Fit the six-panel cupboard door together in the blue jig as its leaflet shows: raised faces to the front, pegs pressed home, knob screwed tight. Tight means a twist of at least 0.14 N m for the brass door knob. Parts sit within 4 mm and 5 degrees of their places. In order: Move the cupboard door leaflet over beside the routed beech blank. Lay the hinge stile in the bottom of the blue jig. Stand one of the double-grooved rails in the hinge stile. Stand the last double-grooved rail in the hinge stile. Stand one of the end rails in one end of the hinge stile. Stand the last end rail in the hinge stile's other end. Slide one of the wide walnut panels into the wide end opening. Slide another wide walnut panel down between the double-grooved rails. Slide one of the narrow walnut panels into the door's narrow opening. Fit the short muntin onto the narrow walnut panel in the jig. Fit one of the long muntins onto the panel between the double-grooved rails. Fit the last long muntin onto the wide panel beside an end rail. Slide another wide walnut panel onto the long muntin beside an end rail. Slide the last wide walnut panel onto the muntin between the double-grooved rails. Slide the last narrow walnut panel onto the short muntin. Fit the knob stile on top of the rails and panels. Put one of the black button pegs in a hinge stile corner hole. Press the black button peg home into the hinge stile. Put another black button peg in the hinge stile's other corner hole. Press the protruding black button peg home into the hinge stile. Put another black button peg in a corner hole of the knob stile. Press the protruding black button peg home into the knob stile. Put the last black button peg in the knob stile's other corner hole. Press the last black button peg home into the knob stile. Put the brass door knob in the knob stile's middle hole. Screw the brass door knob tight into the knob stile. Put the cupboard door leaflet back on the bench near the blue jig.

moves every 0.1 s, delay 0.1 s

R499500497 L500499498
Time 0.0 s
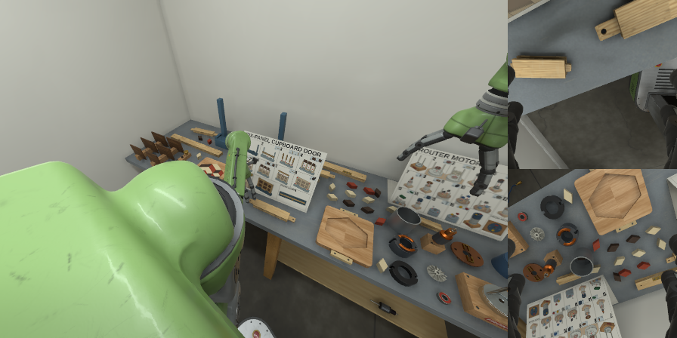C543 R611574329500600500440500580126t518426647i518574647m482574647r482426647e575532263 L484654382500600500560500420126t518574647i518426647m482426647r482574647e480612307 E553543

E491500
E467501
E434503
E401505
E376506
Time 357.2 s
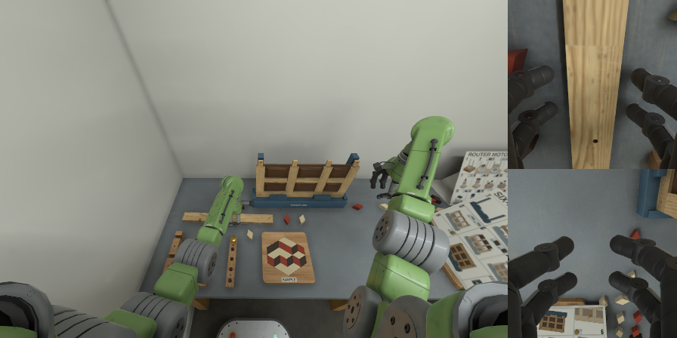C545 R616630350499600500500500600030t518477646i518523646m482523646r482477647e577591287 L476703364500600500497500400065t518540647i518460647m482460647r482540647e459629289 E500545

hold
hold
hold
Lt500497500i500503500m500503500r500497500
Lt500495500i500505500m500505500r500495500
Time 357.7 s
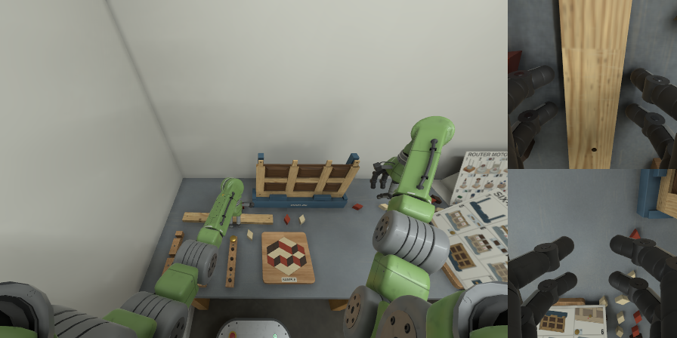C545 R616630350499600500500500600030t518477646i518523646m482523646r482477647e577591287 L476705364500600500498500400065t518540647i518460647m482460647r482540647e459630289 E500545

Lt500495500
Lt500495500i500505500m500505500r500495500
Lt500494500i500505500m500505500r500495500
Lt500494500i500505500m500506500r500495500
Lt500494500i500505500m500506500r500494500
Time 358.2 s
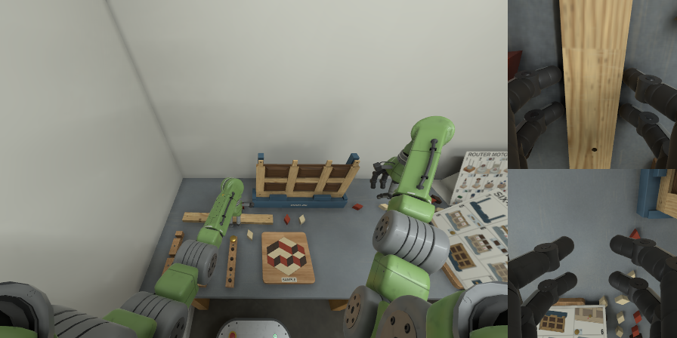C545 R616630350499600500500500600030t518477646i518523646m482523646r482477647e577591287 L476705364500600500498500400050t518532647i518466647m482466647r482533647e459630288 E500545

Lt500494500i500505500m500506500r500494500
Lt500499500i500506500m500506500r500494500
Li500506500m500501500r500494500
Lt500493498i500507498m500508498r500492498
Lt500481494i500522493m500523492r500477492
Lt500472489i500535485m500536484r500464484
Lt500470487i500539482m500540481r500461481
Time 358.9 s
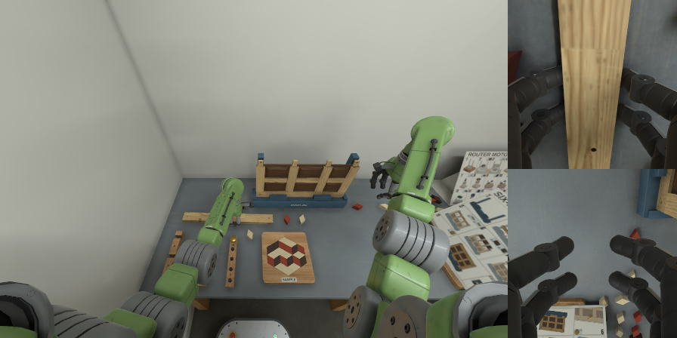C545 R616630350499600500500500600030t518477646i518523646m482523646r482477647e577591287 L476705363500600500498500400038t518527647i518473647m482472647r482527647e459630288 E500545

Lm500539482r500462482
Lt501472488
Lr500463483
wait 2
R493501498501501498500t500494500i500506500m500506500r500494500 L499490499
R488504498503501497500t500492500i500508500m500508500r500492500 L500480499500501500500
R483506498505502496500 L501472496501505502500
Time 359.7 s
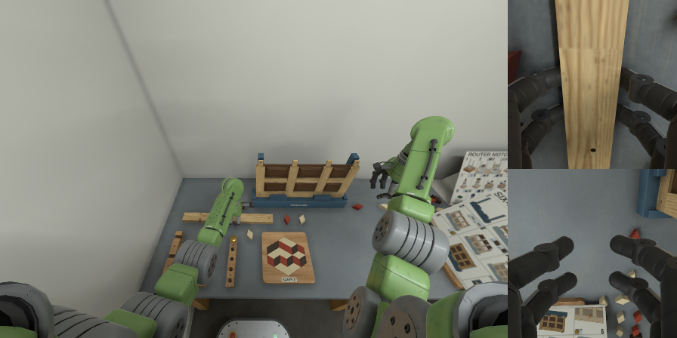C545 R615630350500600501500499600032t518476646i518524647m482524646r482476647e576592286 L476704363500600500497500400037t519525646i518473646m482473646r482526646e459630288 E500545

R480506498506503495500 L503468491502511505500
R477506499506503495500e490511494 L509463482503518509500e508505482
R475506500507502495500e481518486 L515459473504523513500e507504489
R473504502509502494500 L517457470504525517500
R472502503509503495500 L518457471505524519500
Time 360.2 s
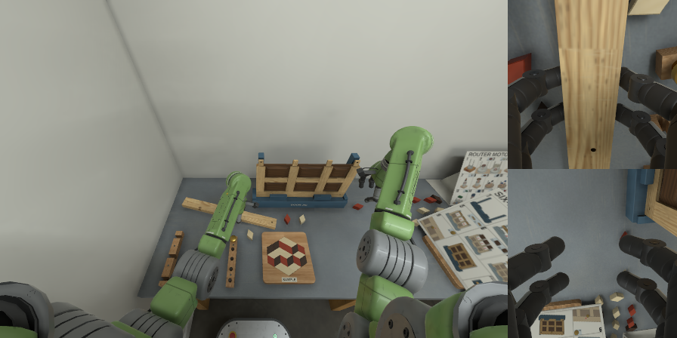C545 R605634350509599511504488599045t518469646i518531647m482531646r482469647e567601279 L479686357489599506473503404037t519525646i518473646m482473646r482526646e462630280 E500545

R472499504509502496500 L516459474505523521500
R472496504509501497500 L514462479504522523500
R472494504508501498500 L512465486505521524500
R472494504507501498500 L511469491505520525500
R472492504507500499500 L509473496506518526500
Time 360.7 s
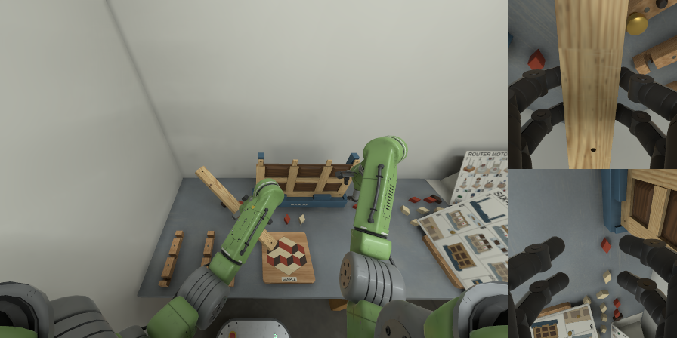C545 R591633354517595527506472596046t518469646i518531647m482531646r482469647e558609272 L487665347460588526436494423037t519525646i518473646m482473646r482526646e469630269 E500545

R473490503507499499500 L507477499506517527500
R473489501507499500500 L506481502507516527500
R473489499506499500500 L505483504507515527500
R474488498506499500500 L505485506508514528500
R474488498506499501500 L505487508509514528500
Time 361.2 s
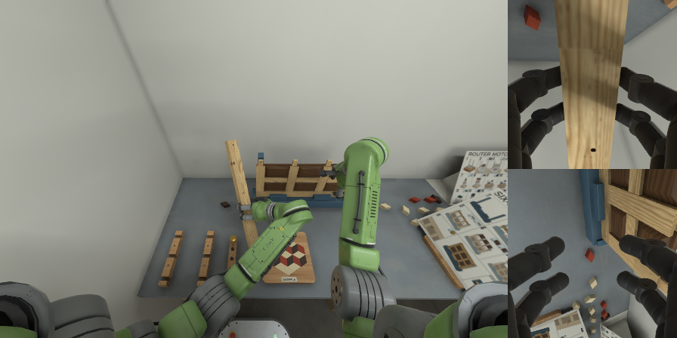C545 R577628356518590539505460591046t518469646i518531647m482531646r482469647e552612267 L490653348435557551425466443037t519525646i518473646m482473646r482526646e475633265 E500545

R474488497506499501500 L506488509509513528500
R474488495505498501500 L506490509509513528500
R474489494505498502500 L507491509510512528500t499473489i501539482m501539482r501463483
R474489493505498502500 L508491509510512528500
R474489492505498502500 L510490508510512528500
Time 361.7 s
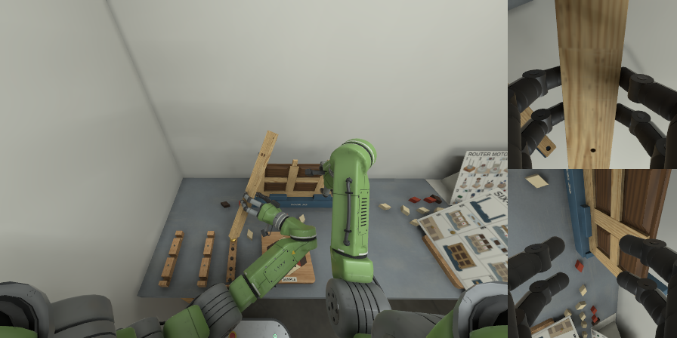C545 R563622354516586548503451587046t518469646i518531647m482531646r482469647e549613261 L494646354431512572439437452037t519525646i518473646m482473646r482525646e476637261 E500545

R474489491505497502500 L511491507511512528500
R474490490505497502500 L513491505511511528500
R475490490505497502500 L514489503511511528500
R475491489505497503500 L516487501511511528500
R476491488505497503500 L518487500512510528500
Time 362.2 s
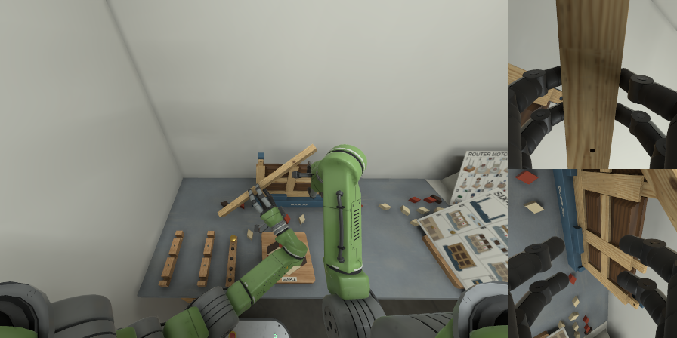C545 R550617351511581557501442582046t518469646i518531647m482531646r482469647e547615256 L502639358453466581467421448037t518525646i518473646m482473646r482525646e473639260 E500545

R477493488505497503500 L522485498512510528500
R480495489505496503500 L524483496511510527500
R484497492505496504500 L524483494509508523500
R488499494505496503500 L522484494508506518500
R493500497 L513489496505504510500
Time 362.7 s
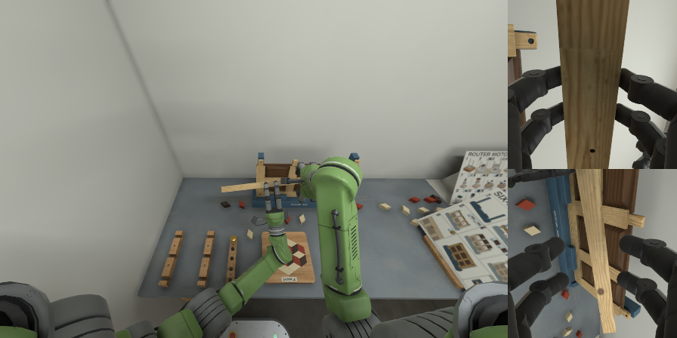C545 R539613346502576565500435576046t518469646i518531647m482531646r482469647e546618249 L516630357491436577496423436037t518525646i518473646m482473646r482525646e469641260 E500545

R498500498501499501500
hold
hold
hold
hold
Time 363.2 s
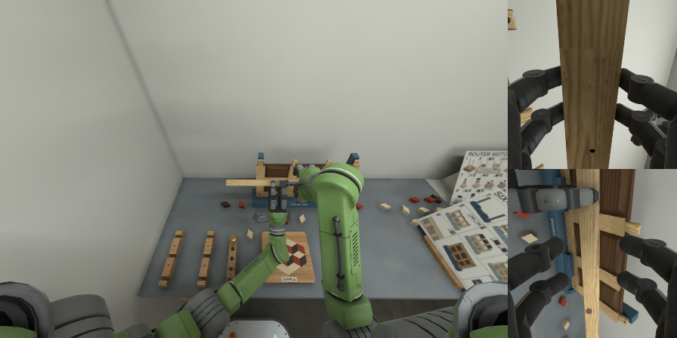C545 R537613345499574567500433574046t518469646i518531647m482531646r482469647e547619247 L519627356500433574501426433037t518525646i518473646m482473646r482525646e468641260 E500545

L498498498
R499499498
hold
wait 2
R499507505e499507505 Le501499501
R499515510e499513509 Le501498501
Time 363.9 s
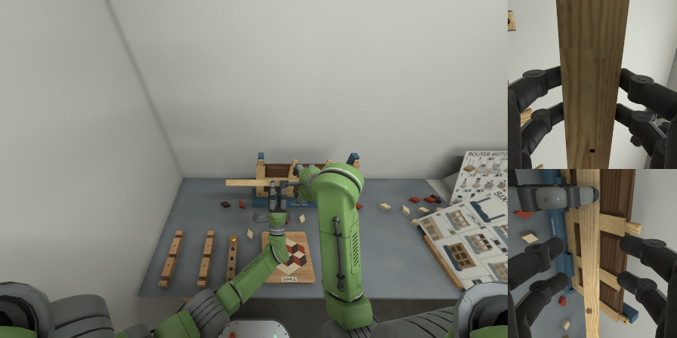C545 R537613345499574567500433574046t518469646i518531647m482531646r482469647e547619247 L519627356500433574500426433037t518525646i518473646m482473646r482525646e468641259 E500545

R499517513500500501500
R499515512
R499513510
R499512509501500500500
R499511508
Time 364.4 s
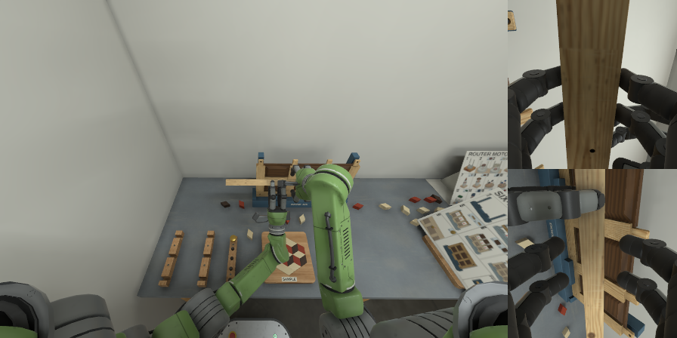C545 R537621352499574567500433574046t518469646i518531647m482531646r482469647e546623250 L519627356500433574500426433037t518525646i518473646m482473646r482525646e468640259 E500545

R500509508
R499506505
hold
hold
hold
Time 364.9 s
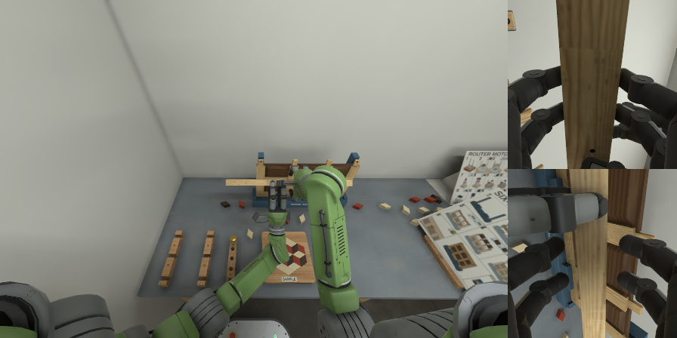C545 R537625355499574567500433574046t518469646i518531647m482531646r482469647e546625252 L519627356500433574500426433037t518525646i518473646m482473646r482525646e468640259 E500545

Rt500502500i500497500m500497500r500503500
Rt500504500i500495500m500495500r500505500
Rt500504500r500505500
Rt500504500i500495500m500495500r500505500
Rt500504500i500495500m500495500r500505500
Rt500504500i500495500m500495500r500505500
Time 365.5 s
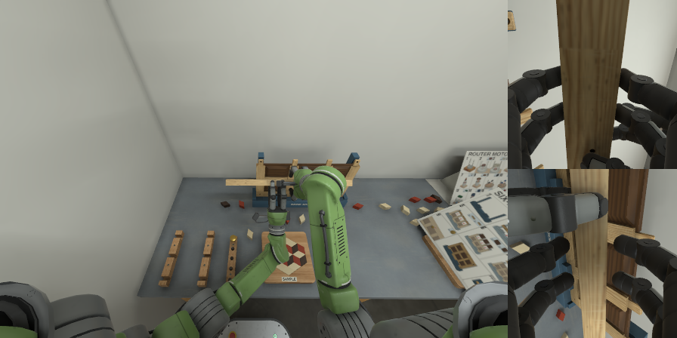C545 R537625355499574567500433574035t518474646i518525647m482525646r482475647e546625252 L519627356500433574500426433037t518525646i518473646m482473646r482525646e468640259 E500545

Rt500504500i500495500m500495500r500505500
Rt500504500i500495500m500495500r500505500
Rt500504500i500495500m500495500r500505500
Rt500504500i500495500m500495500r500505500
Rt500504500i500495500m500495500r500505500
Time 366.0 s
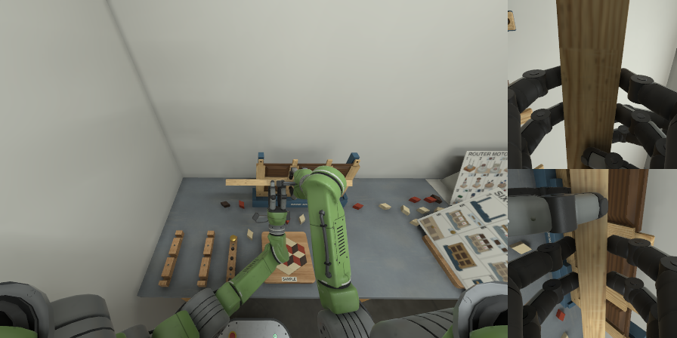C545 R537625355499574567500433574022t518481646i518519647m482519647r482482647e546625252 L519627356500433574500426433037t518525646i518473646m482473646r482525646e468640260 E500545

Rt500504500i500500499m500501500r500501500
Rt500504499i500493498m500493498r500508498
Rt500513494i500478490m500478490r500522490
Rt500522489i500465482m500465481r500534481
Rt500525487i500462478m500462478r500538477
Rr500537478
hold
Ri500464479m500464479 Lt501474490i500539481
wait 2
L499499499t500486496i500521493m500521494r500480494
Lt499500500i500500501m500500501r500499500
Lt499501500i500499500m500499500r500501500
Lt500501500i500499500m500499500r500501500
Lt500501500i500499500m500499500r500501500
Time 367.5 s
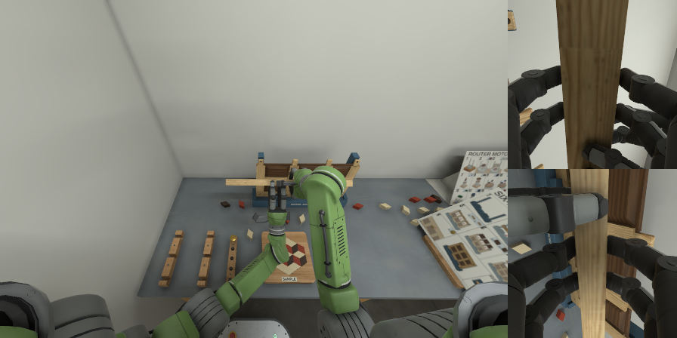C545 R537626356499574567500433574015t518484646i518516646m482516646r482484646e546625252 L519627356500433574500426433041t518527646i518470647m482470647r482527646e468640259 E500545

Lt500502500i500499500m500499500r500502500
Lt500509500i500492500m500492500r500510500
Lt500513500i500487499m500487499r500513500
Li500488499m500488499
Li500495500m500495500
hold
Lt501500500
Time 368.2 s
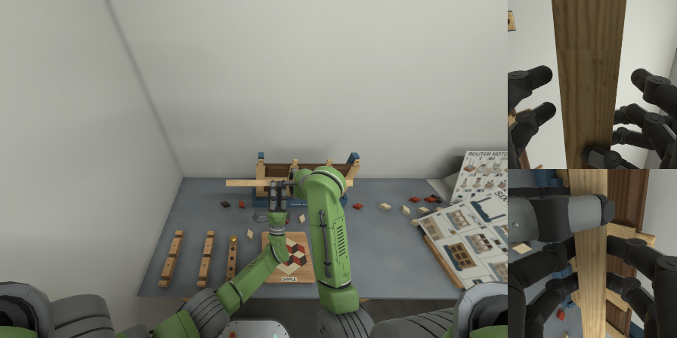C545 R537626355499574567500433574015t518484646i518516646m482516646r482484646e546625252 L519627356500433574500426433067t518541646i518458647m482458646r482541646e468640260 E500545

Li500501500m500501500
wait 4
L500499498
hold
hold
hold
R500494504 L499509489
R500488510 L498517480500499499500
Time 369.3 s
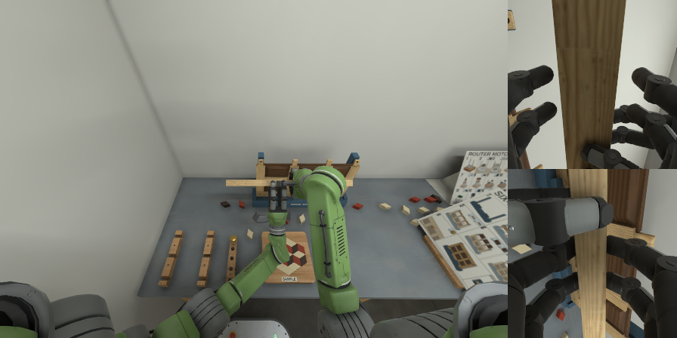C545 R537626356499574567500433574015t518484646i518516646m482516646r482484646e546625252 L519627355499433574500426433066t519541646i518459647m482459646r482541646e468640260 E500545

R500486513498500500500 L490516479498496491500
R500486513496500500500 L479508485497491482500
R505488515493500501500 L466502490496488476500
R510491516490500501500e501480535 L455497494495487474500
R516494517487500500500e503481541 L449495496495488474500
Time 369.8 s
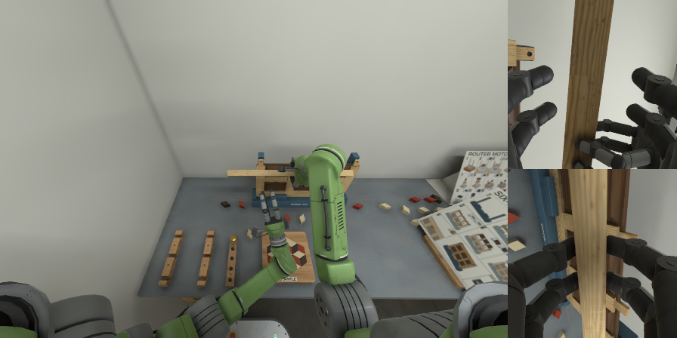C545 R539620364499579561501439579015t518484646i518516646m482516646r482484646e545619263 L508633347474440576489424436066t519541646i518459647m482459646r482541646e468642256 E500545

R518496518486500500500e505477539 L446493497495488475500e495499497
R520496519487500500500 L446492497496488476500e487503493
R521496518487500500500 L446492497496488476500e487503493
R521496517487500499500 L446492497496488476500
R521495517488500499500 L446491497496487476500
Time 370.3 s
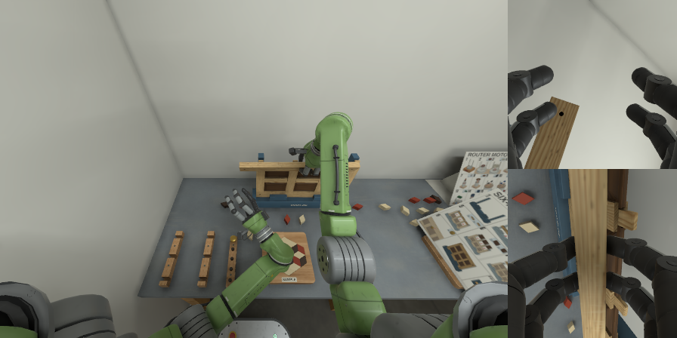C545 R550620373499592539500461592015t518484646i518516646m482516646r482484646e548607283 L480632346438466571469428438066t519541646i518459647m482459646r482541646e462644251 E500545

R520497517488500500500 L446492497495487475500
R520496517489501500500 L446491497495487474500
R518496517489500500500 L445492497495487474500
R516496516489500500500 L445492496495487474500
R514496515490500500500 L445492496495487475500
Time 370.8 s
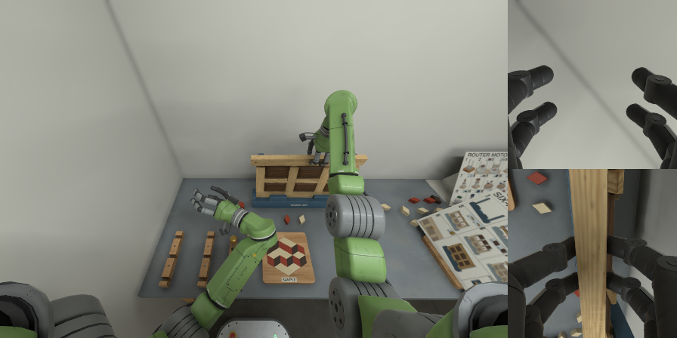C545 R560620383499599516500484599015t518484646i518516646m482516646r482484646e553590300 L451629344417506555453440435066t519541646i518459647m482459646r482541646e456642250 E500545

R512497513490500499500 L446492496496488476500
R508499510492500499500 L452493496497490479500
R503500507494500500500e503491520 L462495496497492484500
R500500503e501498512 L478496497
L492497498500498497500
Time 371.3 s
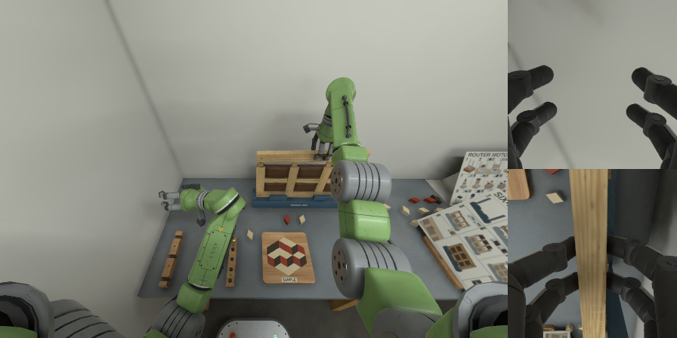C545 R565619388499600500500500600015t518484646i518516646m482516646r482484646e557576313 L427627342417539539445454430066t519541646i518459647m482459646r482541646e454639253 E500545

hold
hold
R500502503500500501500
R500507507
R500507505 L499500499
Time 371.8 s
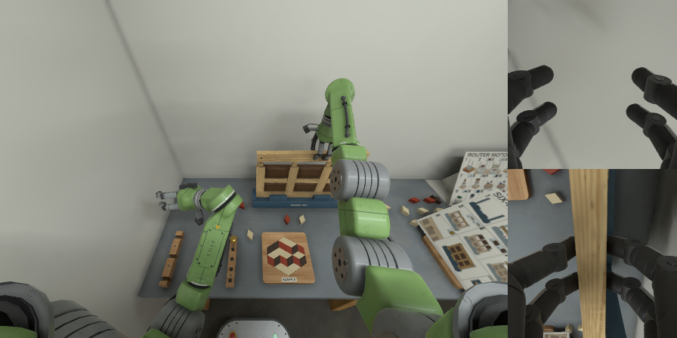C545 R565621390499600500500500600015t518484646i518516646m482516646r482484646e557577315 L427627343417540539445455429066t519541646i518459647m482459646r482541646e454638255 E500545

R499506501
R499505498
R499504497
hold
R499499498500500501500
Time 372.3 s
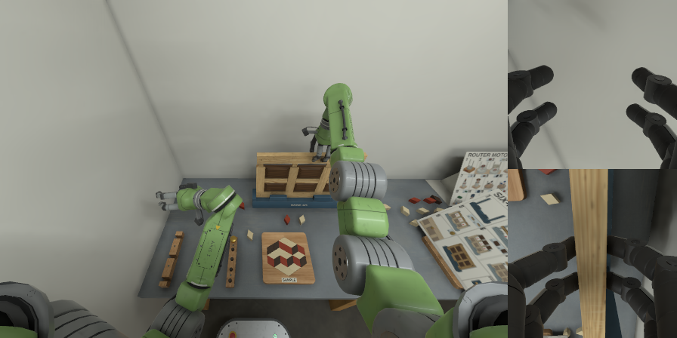C545 R565625391499600500500500600015t518484646i518516646m482516646r482484646e557579316 L427627342417540539445455429066t519541646i518459647m482459646r482541646e454638254 E500545

hold
hold
R499501498499500500500
R499503498
R499504498499500501500
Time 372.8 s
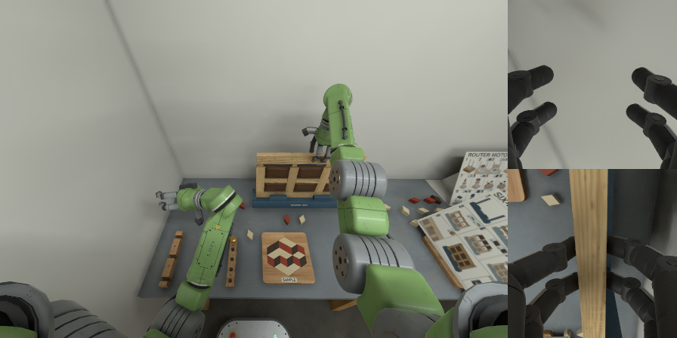C545 R565626391498600498500502600015t518484646i518516646m482516646r482484646e557579316 L427627342417540539445455429066t519541646i518459647m482459646r482541646e454638254 E500545

R500504497499500501500
R500502497
hold
hold
R499498498
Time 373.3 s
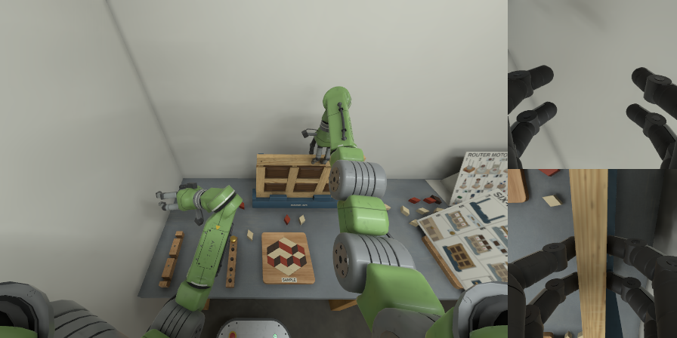C545 R565628391498600497500503600015t518484646i518516646m482516646r482484646e557579317 L427627342417540539445455429066t519541646i518459647m482459646r482541646e454638254 E500545

hold
R499500498
R499503498
R499505498
R500505498
R500505498
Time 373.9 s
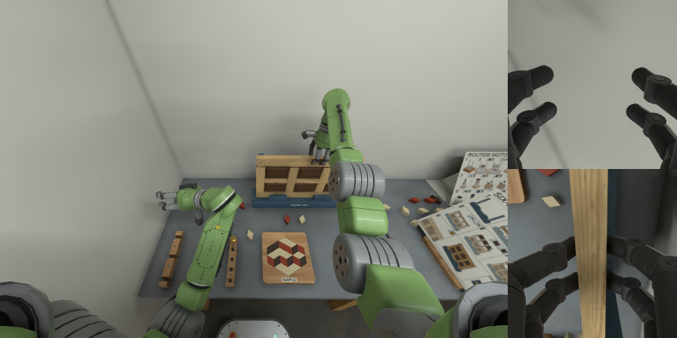C545 R565630391498600497500503600015t518484646i518516646m482516646r482484646e557580317 L427627342417540539445455429066t519541646i518459647m482459646r482541646e454638254 E500545

R500505498
hold
hold
hold
hold
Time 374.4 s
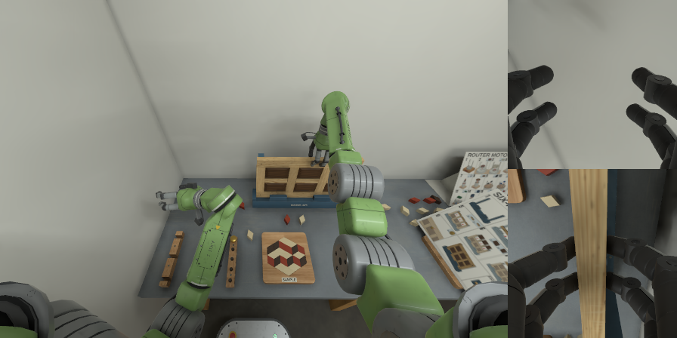C545 R566631391498600498500502600015t518484646i518516646m482516646r482484646e558582317 L427627342417540539445455429066t519541646i518459647m482459646r482541646e454639254 E500545

hold
R499501498500500500500t500514494i500478491m500479491r500522491
Rt500501500i500498500m500498500r500502500
Rt500499500i500501500m500501500r500499500
Rt500499500i500501500m500501500r500499500
Rt500499499i500501499m500501499r500499499
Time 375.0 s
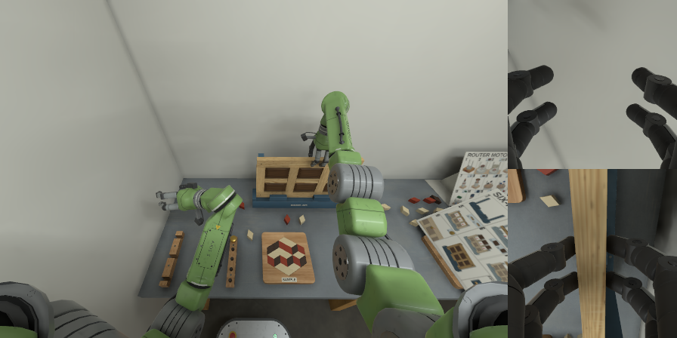C545 R566631391498600498500502600019t518482646i518518647m482518646r482482647e557582317 L427627343417540539445455429066t519541646i518459647m482459646r482541646e454639255 E500545

Rt500498500i500502500m500502500r500498500
Rt500491500i500509500m500508500r500491500
Rt500489500i500511500m500511500r500488500
Rt500492500i500509500m500509500r500491500
hold
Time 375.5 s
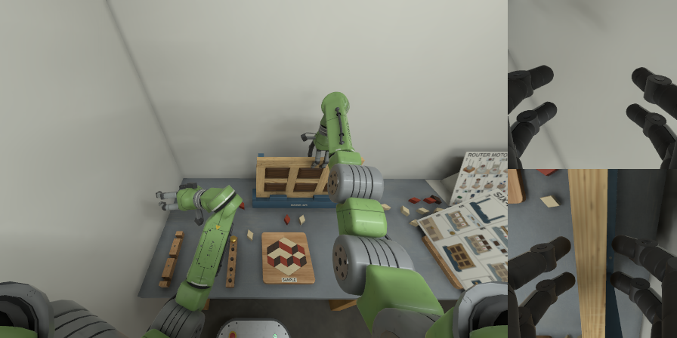C545 R566632391498600497500503600038t518473646i518526647m482526646r482473647e557582317 L427627342417540539445455429066t519541646i518459647m482459646r482541646e454638254 E500545

hold
Rt500500501
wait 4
Rt500494502i500505502m500505502r500495502
Rt500480504i500519504m500519504r500481504
Rt500465502i500532502m500534502r500466502
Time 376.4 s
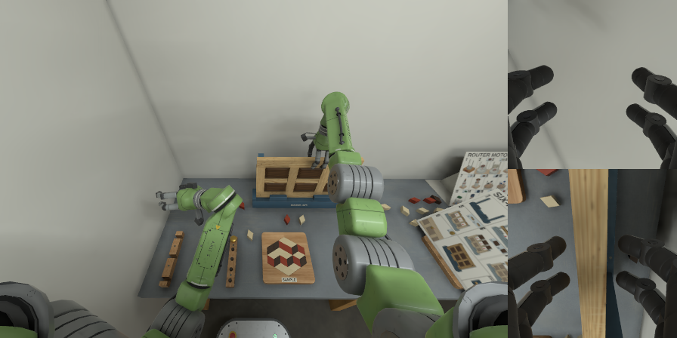C545 R566632391498600497500503600048t518468648i518532648m482532647r482468648e557582317 L427627342417540539445455429066t519541646i518459647m482459646r482541646e454638254 E500545

Rt500463498i500538498m500537499r500462498
Rt500476496i500528496m500528496r500472496
Rt500486497m500515497
Rt500494498
hold
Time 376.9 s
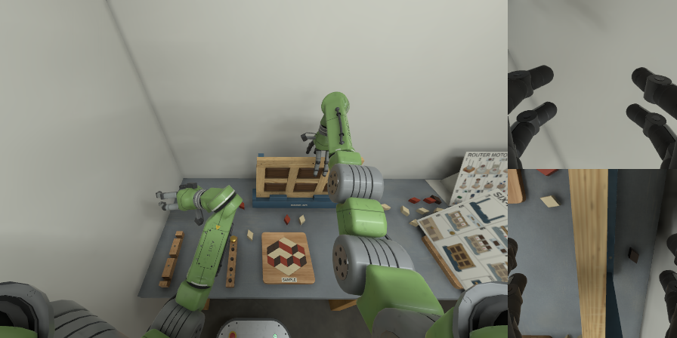C545 R566632391498600497500503600126t518426647i518573647m482573647r482427647e557582317 L427627342417540539445455429066t519541646i518459647m482459646r482541646e454638254 E500545

R499498498t500504500i500498500m500498500r500502500
R500488498t500510500i500492500m500492500r500507500 L499499498
R500476497t500513500i500488500m500488500r500511500 L499499497
R500472489t500511500i500489500m500489500r500511500 L499498495
R499476478t500508500i500489500m500490500r500510500e499498487 L500498494
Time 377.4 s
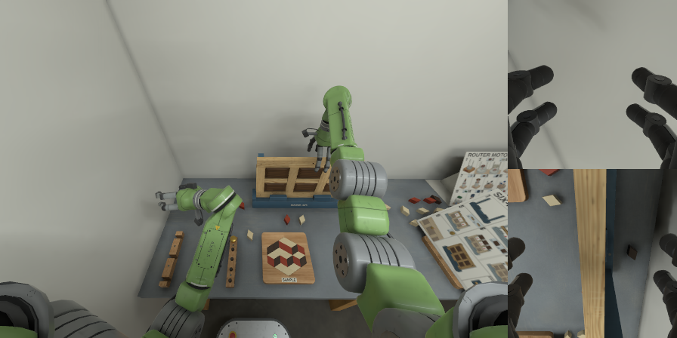C545 R566625390498600498500502600111t518437647i518563647m482564647r482435647e557579316 L426627342417540539445455429066t519541646i518459647m482459646r482541646e454639254 E500545

R499485467501498500500t500505500i500489500m500490500r500510500 L500497494
R499494461503494499500t500504500i500489500m500489500r500510500 L500497495
R499499466507486499500t500505500i500489500m500490500r500510500 L499497495
R499501476510477499500t500507500i500489496m500489498r500510499 L499498494e498495496
R499502482512472498500t500508500i500489492m500489494r500510495e499526472 L500498493
